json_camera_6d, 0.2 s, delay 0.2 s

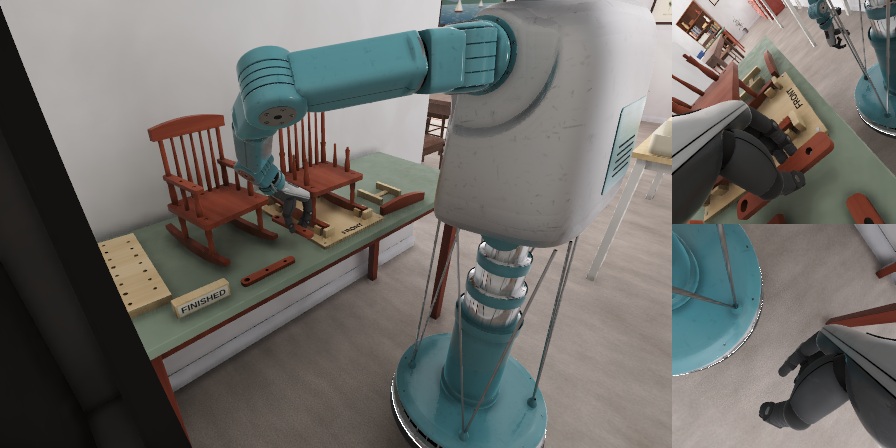R 612 227 1238, 49 87 -2, -56 34 76, 24, tips 15 19 124, 16 74 126, 6 43 74. L -100 4 944, -1 87 49, -67 36 -65, 18, tips 15 -28 124, 23 -61 125, 7 -61 125. Base. Camera 1260, 0 -87 -49
{"right": {"position": [0.612, 0.227, 1.238], "rotation": [-0.668, 0.363, -0.649, -0.556, 0.337, 0.760], "gripper": 0.024, "thumb": [0.015, 0.019, 0.124], "index": [0.016, 0.074, 0.126], "middle": [0.006, 0.043, 0.074]}, "left": {"position": [-0.100, 0.004, 0.944], "rotation": [0.741, 0.336, -0.582, -0.672, 0.360, -0.647], "gripper": 0.018, "thumb": [0.015, -0.028, 0.124], "index": [0.023, -0.061, 0.125], "middle": [0.007, -0.061, 0.125]}, "base": [0.000, 0.000, 0.000]}

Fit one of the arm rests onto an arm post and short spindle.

{"right": {"position": [0.612, 0.227, 1.238], "rotation": [-0.668, 0.363, -0.650, -0.556, 0.337, 0.760], "gripper": 0.025, "thumb": [0.015, 0.019, 0.125], "index": [0.016, 0.074, 0.126], "middle": [0.006, 0.043, 0.075]}, "left": {"position": [-0.050, -0.047, 0.875], "rotation": [0.718, 0.342, -0.606, -0.696, 0.353, -0.625], "gripper": 0.004, "thumb": [0.017, -0.050, 0.117], "index": [0.022, -0.051, 0.122], "middle": [0.006, -0.051, 0.120]}, "base": [0.000, 0.000, 0.000]}
